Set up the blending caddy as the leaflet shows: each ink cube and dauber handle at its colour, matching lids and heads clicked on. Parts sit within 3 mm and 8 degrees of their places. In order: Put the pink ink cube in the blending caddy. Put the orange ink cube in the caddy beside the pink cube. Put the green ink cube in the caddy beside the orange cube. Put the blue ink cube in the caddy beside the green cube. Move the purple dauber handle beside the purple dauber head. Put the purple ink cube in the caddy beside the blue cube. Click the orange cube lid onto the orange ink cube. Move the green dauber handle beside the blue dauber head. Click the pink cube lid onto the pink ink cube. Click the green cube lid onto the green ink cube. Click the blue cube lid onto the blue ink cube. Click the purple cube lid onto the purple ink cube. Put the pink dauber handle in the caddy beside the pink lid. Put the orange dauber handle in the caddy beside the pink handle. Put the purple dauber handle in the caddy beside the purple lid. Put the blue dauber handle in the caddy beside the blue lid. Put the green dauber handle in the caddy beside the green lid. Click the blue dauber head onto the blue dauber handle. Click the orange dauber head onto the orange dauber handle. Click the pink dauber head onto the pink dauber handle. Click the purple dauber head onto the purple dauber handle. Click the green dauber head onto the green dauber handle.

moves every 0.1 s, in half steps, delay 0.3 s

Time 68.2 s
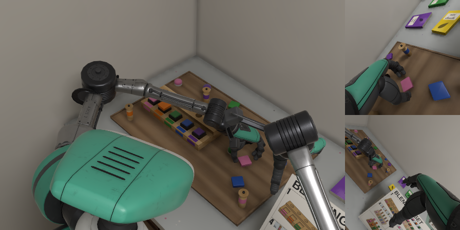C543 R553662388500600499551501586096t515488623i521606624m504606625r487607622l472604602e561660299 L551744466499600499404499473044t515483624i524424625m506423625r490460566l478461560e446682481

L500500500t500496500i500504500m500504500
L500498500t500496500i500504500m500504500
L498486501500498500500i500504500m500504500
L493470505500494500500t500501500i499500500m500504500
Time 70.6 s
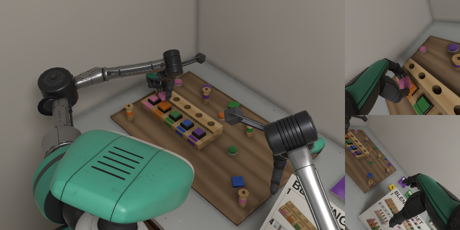C543 R553662388500600499551501586096t515488623i521606624m504606625r487607622l472604602e561660299 L486728527500600500553500415027t515474624i524432625m507432625r490458556l478458551e417685480

L492506507503492501500
hold
L500500500500500500500
hold
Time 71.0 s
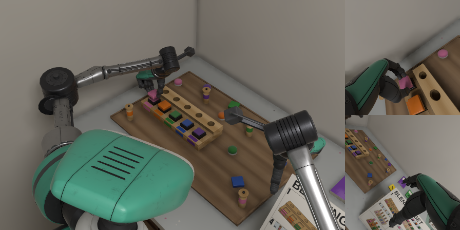C543 R553662388500600499551501586096t515488623i521606624m504606625r487607622l472604602e561660299 L480731533500600501567501426027t515475624i524432625m507432625r490458556l478458551e418685480

hold
L499508498503500497500
L497516499504500494500
L497522499
L498524501
L500528500
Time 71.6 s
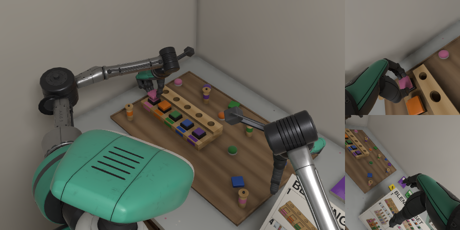C543 R553662388500600499551501586096t515488623i521606624m504606625r487607622l472604602e561660299 L480733533501600502567501426027t515475624i524432625m507432625r490458556l478458551e417686480

L500528500
L497528499500500500500
L498522501
L499506503
